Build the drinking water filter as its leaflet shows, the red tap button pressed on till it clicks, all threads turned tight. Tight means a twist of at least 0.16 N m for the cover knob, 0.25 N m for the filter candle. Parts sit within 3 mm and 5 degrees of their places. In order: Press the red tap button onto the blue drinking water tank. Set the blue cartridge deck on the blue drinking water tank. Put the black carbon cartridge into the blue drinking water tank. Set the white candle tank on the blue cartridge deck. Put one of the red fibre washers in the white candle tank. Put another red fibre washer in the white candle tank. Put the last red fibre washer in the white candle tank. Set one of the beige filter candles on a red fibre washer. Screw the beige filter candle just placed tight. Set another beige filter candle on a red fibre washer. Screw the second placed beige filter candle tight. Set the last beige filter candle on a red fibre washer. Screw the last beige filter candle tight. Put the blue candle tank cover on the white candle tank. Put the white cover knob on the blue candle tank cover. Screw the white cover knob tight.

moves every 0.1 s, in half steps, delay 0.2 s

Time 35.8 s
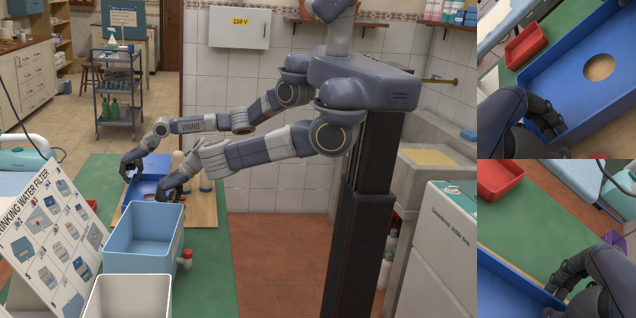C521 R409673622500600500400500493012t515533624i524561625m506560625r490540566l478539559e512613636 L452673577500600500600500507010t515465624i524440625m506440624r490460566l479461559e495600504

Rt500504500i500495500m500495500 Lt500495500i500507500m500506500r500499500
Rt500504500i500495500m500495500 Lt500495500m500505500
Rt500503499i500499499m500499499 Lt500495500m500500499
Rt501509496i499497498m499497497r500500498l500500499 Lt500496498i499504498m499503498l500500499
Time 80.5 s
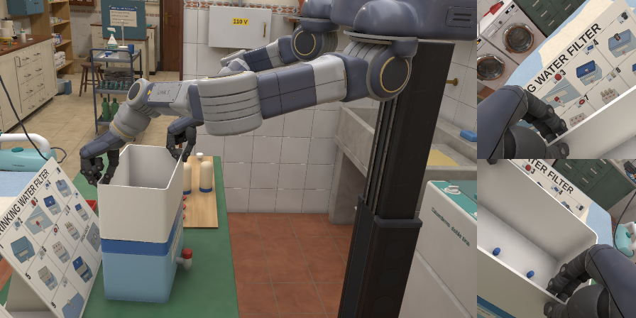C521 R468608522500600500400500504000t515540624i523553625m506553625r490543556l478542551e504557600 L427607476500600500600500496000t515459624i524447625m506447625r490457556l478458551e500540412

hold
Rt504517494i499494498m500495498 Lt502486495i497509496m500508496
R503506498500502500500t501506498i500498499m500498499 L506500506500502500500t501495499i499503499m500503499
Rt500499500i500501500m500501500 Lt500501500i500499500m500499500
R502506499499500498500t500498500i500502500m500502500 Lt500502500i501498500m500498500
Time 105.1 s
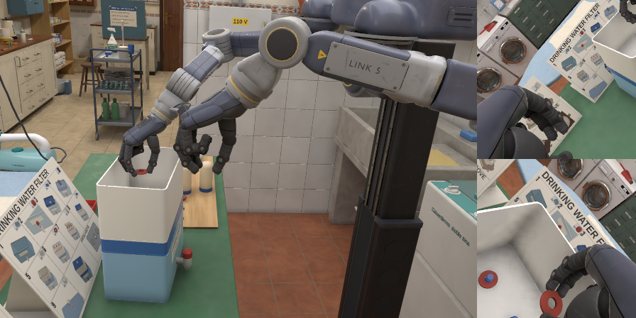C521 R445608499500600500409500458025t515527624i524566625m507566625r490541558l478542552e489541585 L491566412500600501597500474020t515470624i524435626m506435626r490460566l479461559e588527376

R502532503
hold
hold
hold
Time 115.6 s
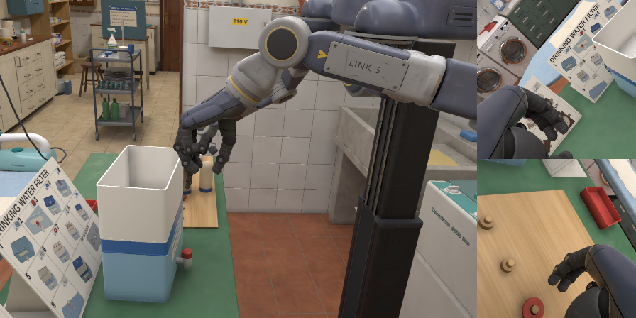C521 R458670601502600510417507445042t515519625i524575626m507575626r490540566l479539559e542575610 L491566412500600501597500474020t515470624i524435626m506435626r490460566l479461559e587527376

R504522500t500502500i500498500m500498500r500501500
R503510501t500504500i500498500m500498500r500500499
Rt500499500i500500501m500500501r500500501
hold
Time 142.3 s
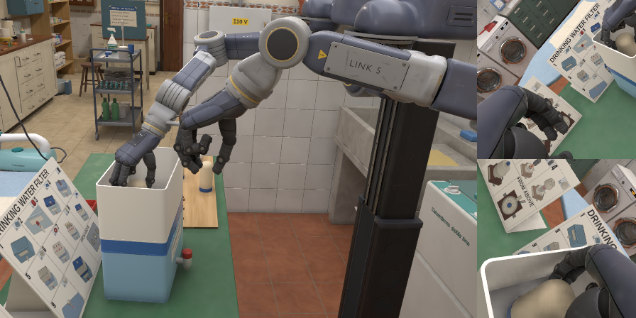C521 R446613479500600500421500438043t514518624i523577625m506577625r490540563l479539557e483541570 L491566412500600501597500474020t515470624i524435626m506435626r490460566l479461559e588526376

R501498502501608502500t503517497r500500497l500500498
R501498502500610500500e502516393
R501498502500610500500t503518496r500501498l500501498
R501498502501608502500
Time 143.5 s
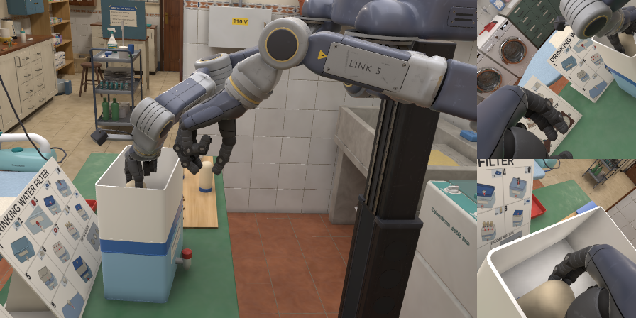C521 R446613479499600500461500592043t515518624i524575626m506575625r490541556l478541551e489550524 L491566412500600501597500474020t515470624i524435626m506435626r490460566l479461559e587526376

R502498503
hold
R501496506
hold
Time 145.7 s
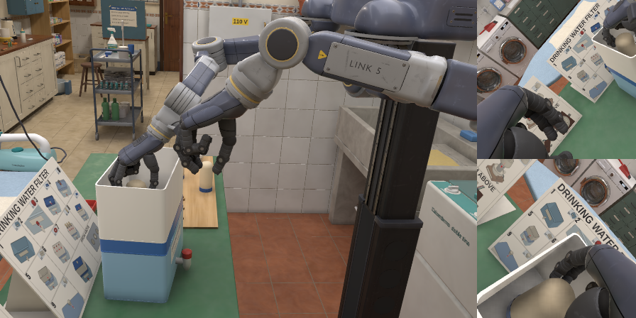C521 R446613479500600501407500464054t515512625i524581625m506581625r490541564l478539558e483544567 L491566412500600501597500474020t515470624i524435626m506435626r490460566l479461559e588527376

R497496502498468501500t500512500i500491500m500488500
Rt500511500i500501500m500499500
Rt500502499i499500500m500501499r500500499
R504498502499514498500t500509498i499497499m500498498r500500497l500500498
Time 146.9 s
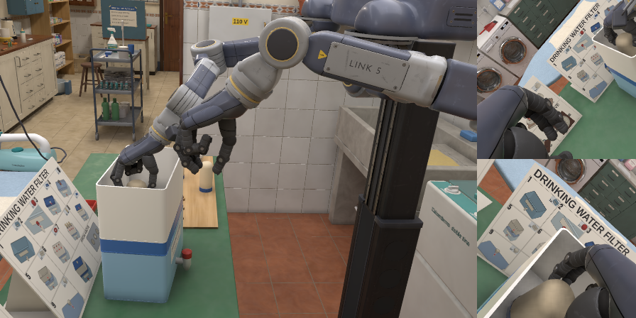C521 R446613479500600500400500497043t514518624i524576625m506576625r490540561l479540555e482546558 L491566412500600501597500474020t515470624i524435626m506435626r490460566l479461559e588526376

R501498502500606500500e520508393
R502498503500602500500
R502498503502584499500t505518496r500501499l500501498
R502498503502544499500
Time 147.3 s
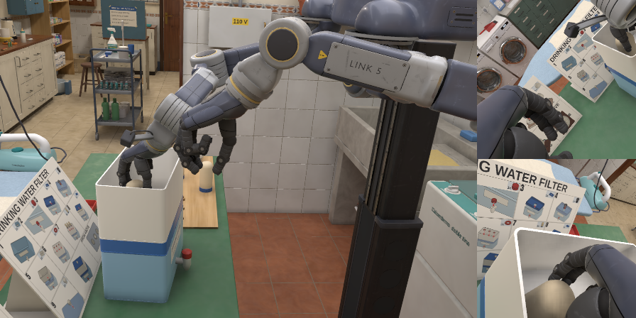C521 R446613479500600499422500563043t513518624i524576625m506575625r490540558l478540553e485549535 L491566412500600501597500474020t515470624i524435626m506435626r490460566l479461559e588526376

R502498503500512500500
Rr500501499
hold
Rt502511498i499495499m500496499
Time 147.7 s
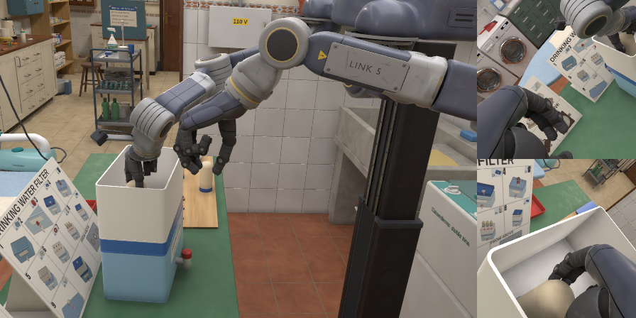C521 R446613479500600500461500592043t514518624i524576626m506576625r490541557l478541551e489550524 L491566412500600501597500474020t515470624i524435626m506435626r490460566l479461559e587526376

Rt500502500i500499500m500499500r500499500
R502498503500496500500t500499500i500501500m500502500r500499501
R502498503500494500500t500498500i500503500m500503500
R502498503500478500500t500497500i500504500m500504500
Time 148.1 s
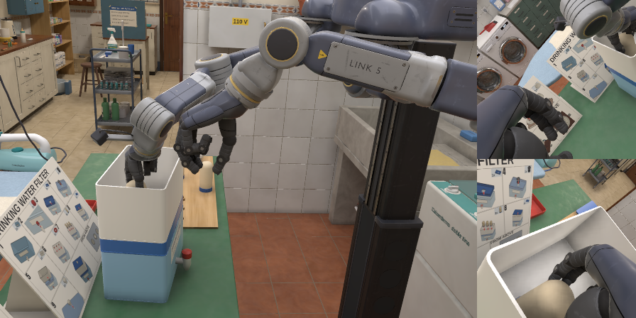C521 R446613479500600500460500592044t514517624i524576625m506576625r490542556l478541551e489550524 L491566412500600501597500474020t515470624i524435626m506435626r490460566l479461559e587526376

R502498503500440500500t500496500i500504500m500504500r500500501l500499501e479496558
R502498503500410500500t500497500r500498503l500499503
R503498505500400500500i500501500r500499506e477490595
R505500504499396498500l501499506
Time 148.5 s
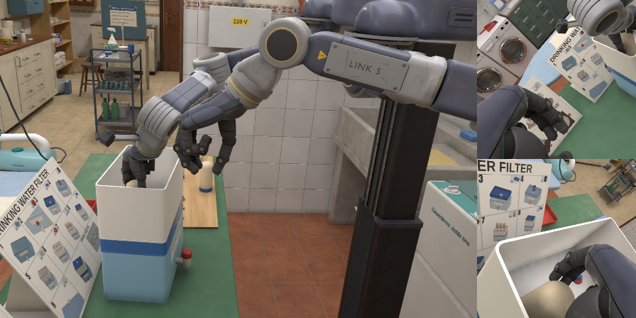C521 R446612479499600500447499585051t514514624i524580626m506579625r490541557l478541551e486549531 L491566412500600501597500474020t515470624i524435626m506435626r490460566l479461559e587526376

R504500502499396498500t501500500l500500504e490482601
R503498501500396500500r500500502l500500503
R503498501500396500500r500500502l500500502e503480592
R503498501497400499500
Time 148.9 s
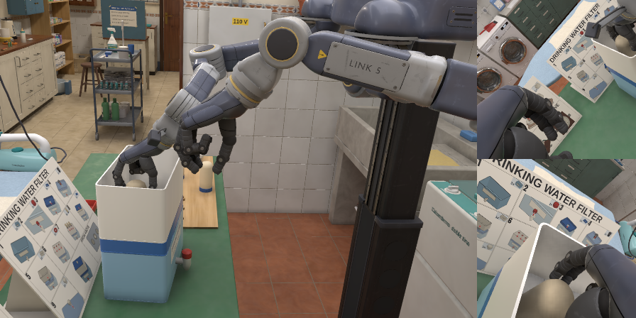C521 R446613479500600500401500514054t515512624i524581626m506581625r490540563l478540557e482547553 L491566412500600501597500474020t515470624i524435626m506435626r490460566l479461559e588526376

R501498502497414499500r500500502l501499502e507470560
R501496502497426499500e501460532
R498496501498438501500t500506500i500494500m500494500
R497496502498466501500t500512500i500488500m500488500
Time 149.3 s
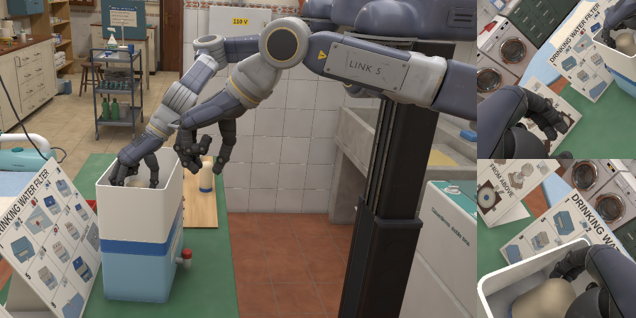C521 R446613479500600501413500450054t515512624i524581626m506581625r490540565l478540559e483542569 L491566412500600501597500474020t515470624i524435626m506435626r490460566l479461559e588527376

R498498501497488499500t500512500i500488500m500492500
R501498502499500498500t500501499i500500499m500500499
R504498502500512500500t500509498i499499499m500499498r500501498l500501498
R504500502500540500500t501515497i499495499m500495498r500500497l500500497e499518487
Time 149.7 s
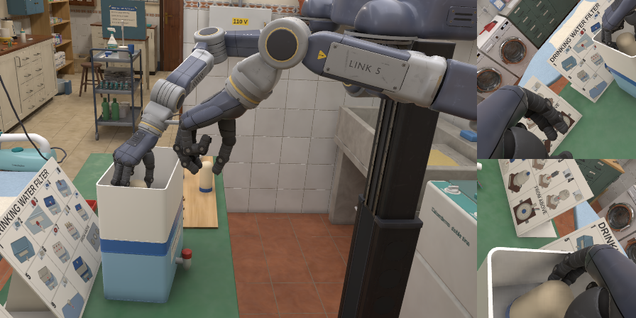C521 R446613479500600500438500422044t515517625i524575626m506575626r491540566l479539560e483538572 L490566412500600501597500474020t515470624i524435626m506435626r490460566l479461559e588526376

R502498503500566500500t502515497i499493499l501500497
R501498502500582500500t502517497i499490498m500491498r500500497l501500497e493522455
R500498500500596500500i499489498m500490498r500500497
R500498500498604501500l500500498e493522413
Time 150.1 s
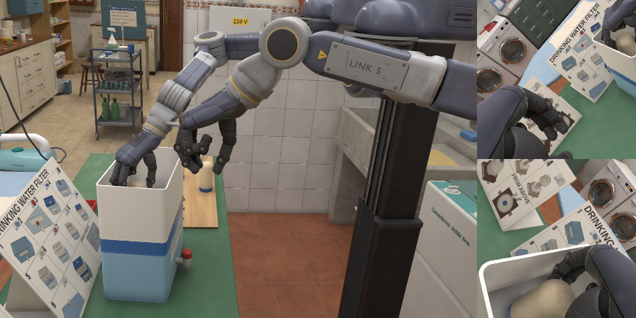C521 R446613479500600500418500442043t514519624i524577626m506576625r491540564l479539557e483541570 L491566412500600501597500474020t515470624i524435626m506435626r490460566l479461559e588527376

R501498502501608502500t503517497i499491499r499500497l500500498
R503498501501608502500e505518391
R503498501500608500500m499492498r500501497l500501498
R501498502500606500500e520512393
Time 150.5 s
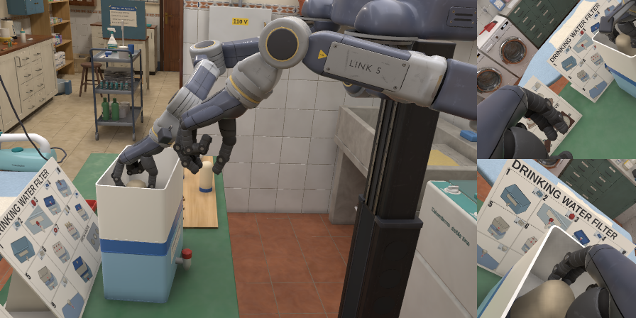C521 R446613479500600499401500515042t514518624i524575625m507575625r491540560l479539554e482546553 L491566412500600501597500474020t515470624i524435626m506435626r490460566l479461559e588526376

R501498502502602499500
R502498503500588500500t504518497r499501499l500501499
R504498502500550500500
hold
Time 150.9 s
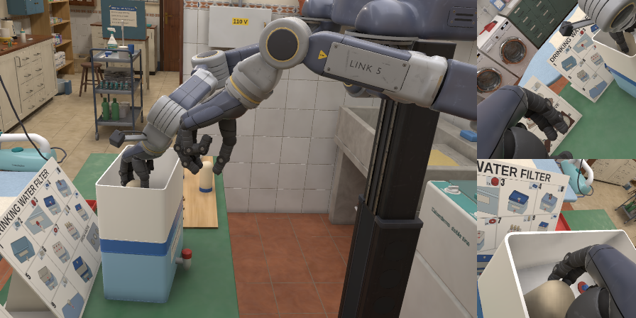C521 R446613479499600500434500575042t514518624i524575625m506575625r491541558l479540552e486549530 L491566412500600501597500474020t515470624i524435626m506435626r490460566l479461559e588526376

Ri498491498r500501499l500501499
hold
Rt502512498i499494499m500495499
Rt500503500i500499500m500499500l500499501
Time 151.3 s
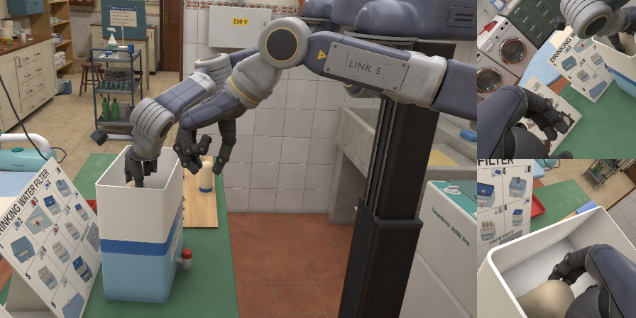C521 R446613479500600500461500592042t515518624i524576626m506575625r490541557l478541552e489550524 L491566412500600501597500474020t515470624i524435626m506435626r490460566l479461559e587526376

R502498503500498500500t499499500i501501500m500501500r500499501
R502498503500494500500t500498500i501502500m500502500
R502498503500480500500t500497500i500503500m500503500
R502498503500444500500t500496500i500504500m500505500r500500501e480494550
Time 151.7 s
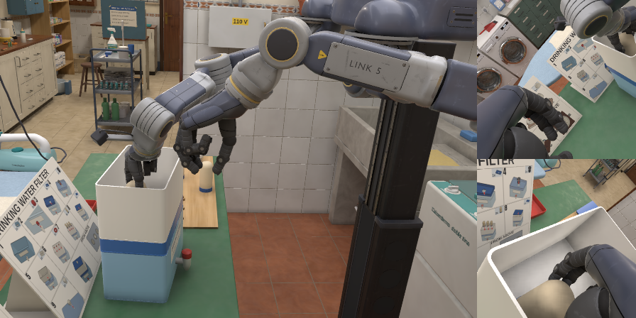C521 R446613479500600500460500592045t515517624i524577625m506576626r490542557l478541552e489550524 L491566412500600501597500474020t515470624i524435626m506435626r490460566l479461559e588526376

R502498503500414500500r500500502l501498503
R503500505500400500500r500501504e476490598
R502500503500396500500r500500504l501499505
R502498503500396500500i499500500m501500500e489482599
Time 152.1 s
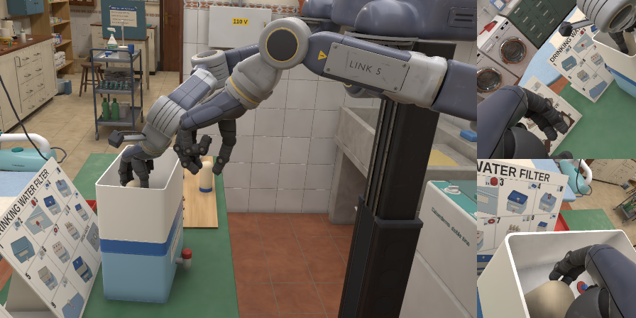C521 R446613479500600500428500569053t515513624i524581625m506581626r490541558l478540553e485549535 L491566412500600501597500474020t515470624i524435626m506435626r490460566l479461559e588526376

R504498502500396500500r500500502l500500503
R503498501499396498500r500500502e504480597
R503498501497398499500r500500502l500500502
R501498502498412501500r500500502e507472560
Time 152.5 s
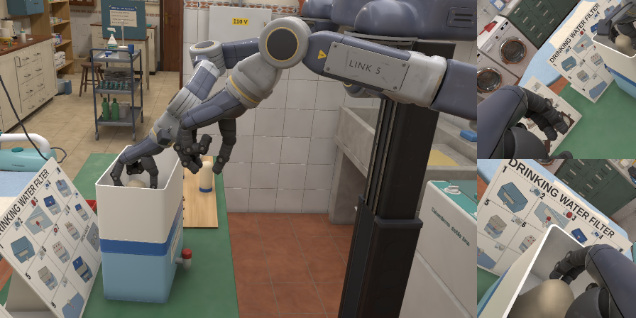C521 R446613479500600501400500507054t515512624i524581625m506581626r490541562l479539557e482546557 L491566412500600501597500474020t515470624i524435626m506435626r490460566l479461559e588527376

R501498502498426501500e500460531
R499496503499438498500t500504500i500496500m500495500r500499502
R498496501497462499500t500512500i500488500m500488500
R498496501497486499500t500512500i500488500m500498500
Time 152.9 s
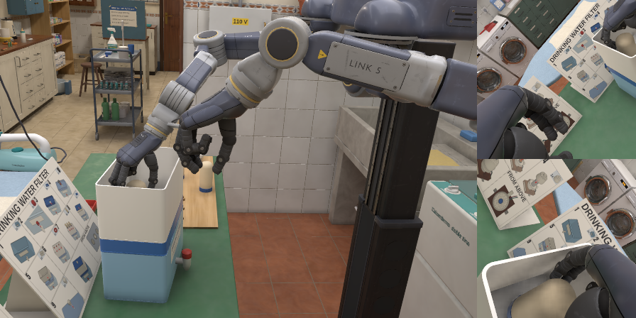C521 R446613479499600501425500434054t515512624i523581625m507581626r490541565l478539560e483539570 L491566412500600501597500474020t515470624i524435626m506435626r490460566l479461559e588527376

Rt500500499i500501500m500500499
R502498503500508500500t501506499i500500499m500498498r500500498l501500499
R504498502500534500500t501513497i499495498m499494498r500500497l501500497e500516493
R503498501500560500500t501515497i499493498m499493498r500500497
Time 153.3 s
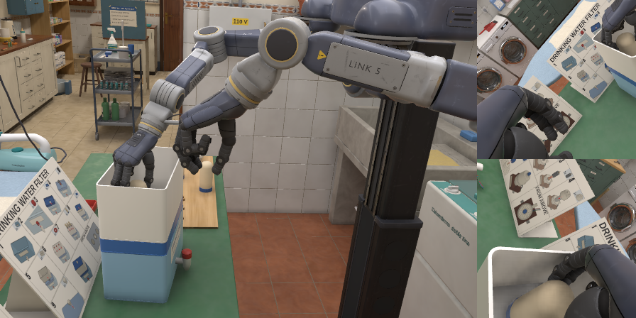C521 R446613479500600500438500422045t515517625i524576626m507577626r490540566l478539560e483538572 L490566412500600501597500474020t515470624i524435626m506435626r490460566l479461559e588527376

R501498502500576500500t502516497i499490499m500490498r500500497l501500497
R500498500498590501500r500500497e492520441
R500498500499602503500r500500497l500500498
R501498502501608502500t502517497r500500497l500500498e495520402
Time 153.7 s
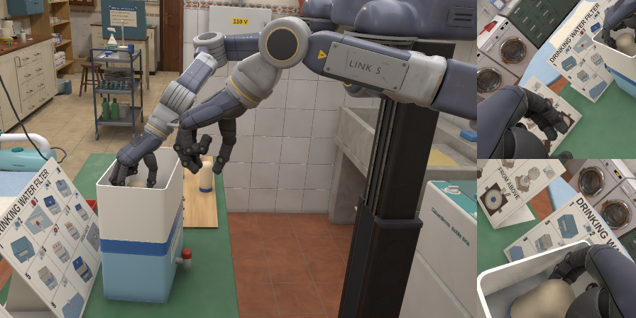C521 R446613479501600500412501452042t515519624i524577625m506576625r490540563l479539556e483542568 L491566412500600501597500474020t515470624i524435626m506435626r490460566l479461559e588527376

R501498502500608500500
R501498502500608500500m499492498r500501497l500501498e509514390
R501498502502608499500
R501498502502604499500
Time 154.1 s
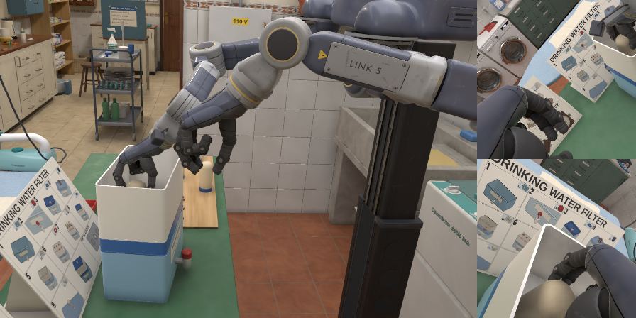C521 R446613479500600499404500528042t514518624i524575625m507575625r490540559l479539554e482547549 L491566412500600501597500474020t515470624i524435626m506435626r490460566l479461559e588527376

R504498502500596500500r499501499l500501499
R505498504500562500500
hold
Rt503517497r500501499l500501499
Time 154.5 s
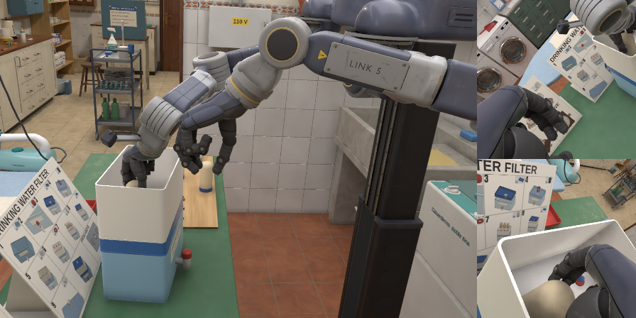C521 R446613479500600500444500583042t514518624i524575625m506575625r490541557l479540552e488550527 L491566412500600501597500474020t515470624i524435626m506435626r490460566l479461559e587526376

R502498503500500500500
hold
hold
Rt502514498i499494499m500494499r500501500
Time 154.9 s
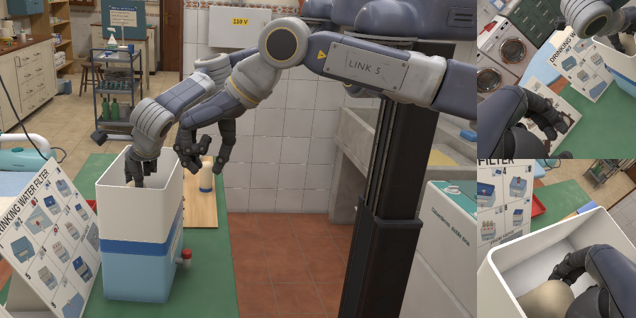C521 R446613479500600500461500592042t515518624i524575626m506575625r490542556l478542551e489550524 L491566412500600501597500474020t515470624i524435626m506435626r490460566l479461559e588526376

R502498503500498500500t501505500i500498500m500498500
R502498503500494500500t500499500i500501500m500501500r500499500
R502498503500484500500t500498500i500502500m500502500r500499500e493494511
R502498503500452500500t500497500i500503500m500503500
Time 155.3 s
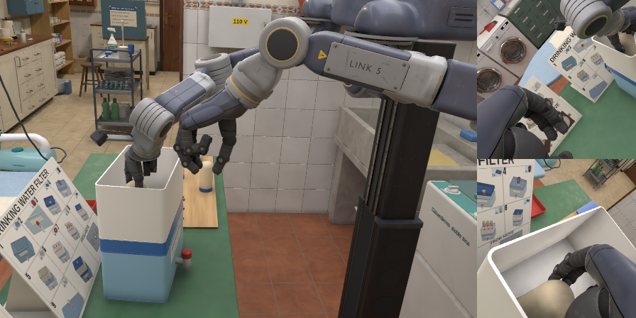C521 R446613479500600500460500592043t515517624i524576626m506575625r490543556l478542551e489550524 L491566412500600501597500474020t515470624i524435626m506435626r490460566l479461559e588526376

R502498503500418500500t500496500i500504500m500504500
R502498503500402500500m500504500r500499504l500499501e476490593
R502498503500398500500l501498505
R504498502500396500500r500499507l500498504e487480600
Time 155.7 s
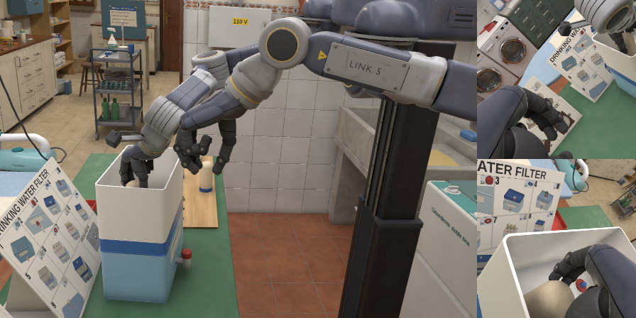C521 R446613479500600500430500572050t515514624i524579626m506578625r490542556l478542551e485549534 L491566412500600501597500474020t515470624i524435626m506435626r490460566l479461559e588526376

R504500502500396500500l501499506
R504500502499396498500r500500504e502480598
R503498501497396499500r500500502l501499503
R501498502497410499500r500500502e507476564
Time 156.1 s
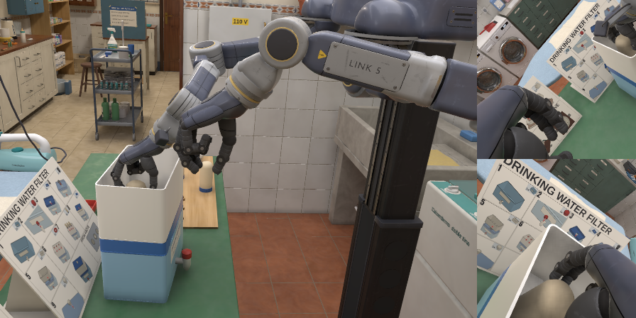C521 R446613479500600501400500501054t515512624i524581626m506581625r490540563l478540556e482545556 L491566412500600501597500474020t515470624i524435626m506435626r490460566l479461559e588526376

R501498502498424501500l500500501e502462537
R499496503498434501500t500503500i500498500m501497500
R498496501497456499500t500511500i500489500m501489500
R498496501497482499500t500512500i500488500m500488500
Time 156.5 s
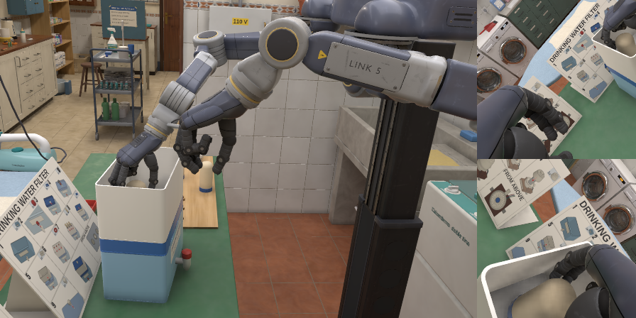C521 R446613479499600501423500436054t515512624i524581626m506581625r490540566l479539559e483539570 L491566412500600501597500474020t515470624i524435626m506435626r490460566l479461559e588527376

Rt499500500i500500499m500500499
R502498503500504500500t500506499i499500499m500500499r500500499l500500499
R504498502500528500500t501513498i499496499m500497498r500500497l500500497
R504498502500556500500t501516497i499493499m500493498
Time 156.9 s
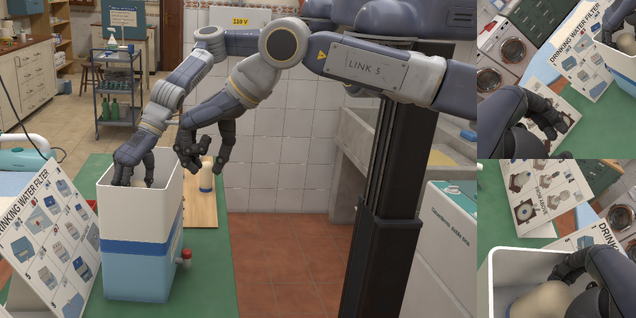C521 R446613479499600500438500422045t515516625i524576626m506575626r490540566l479539560e483537572 L490566412500600501597500474020t515470624i524435626m506435626r490460566l479461559e588527376

R501498502500572500500i499492499r500500497l501501497
R500498500500588500500t502516497i499489499m499489498r500500497
R500498500500602500500r500500497l501501498e493526424
R501498502498608501500t502517497m500491498r500500497l500500498
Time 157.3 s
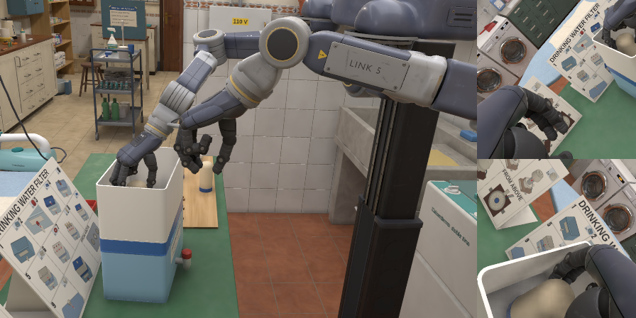C521 R446613479500600500418500442043t515519624i524577625m507577625r490540563l479539557e483540568 L491566412500600501597500474020t515470624i524435626m506435626r490460566l479461559e588527376

R501498502501608502500r500500497l500500498e501520396
R501498502502608499500
R501498502500608500500t502518496r500501498l500501498e517514391
R504498502500604500500
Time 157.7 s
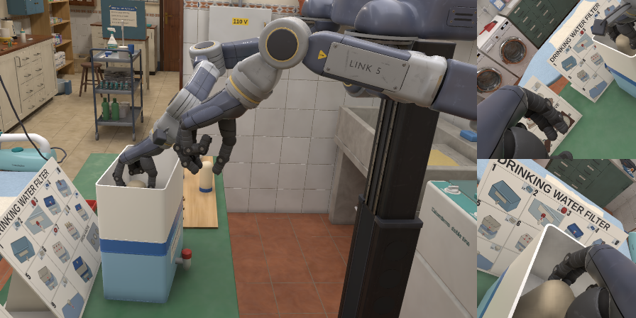C521 R446613479500600499403500525042t514518624i524575626m506575625r490540559l479540554e482546550 L491566412500600501597500474020t515470624i524435626m506435626r490460566l479461559e588527376

R504498502502600499500
R504498502502570499500t504519496i499492498r499501499l500501499
R504498502500528500500
hold
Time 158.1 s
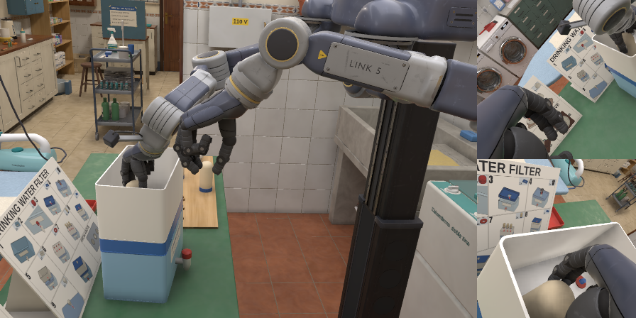C521 R446613479499600500450500586042t514517624i524575626m507575625r491541557l479541552e487549528 L491566412500600501597500474020t515470624i524435626m506435626r490460566l479461559e588526376

Rt503518497r500502499
Rt502516497m500492498r500501499
Rt501507499i500496499m500497499
R502498503500498500500t499500500i500501500m500501500r500499501
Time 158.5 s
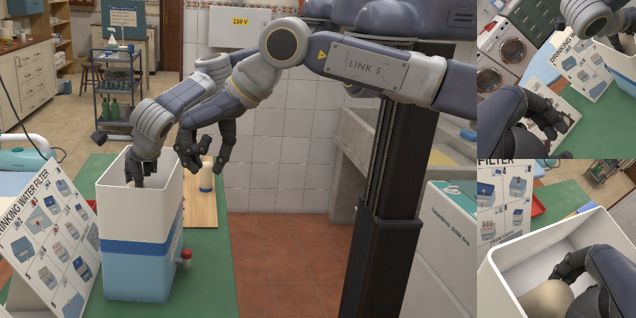C521 R446613479500600500461500592042t515518624i524575625m507575625r490542556l478542551e489549524 L491566412500600501597500474020t515470624i524435626m506435626r490460566l479461559e587526376

R502498503500496500500t500499500i500502500m500502500
R502498503500492500500t500498500i500503500m500503500
R502498503500464500500t500497500i500504500m500504500e487496532
R502498503500426500500t500496500m500504500r500499502l500499501
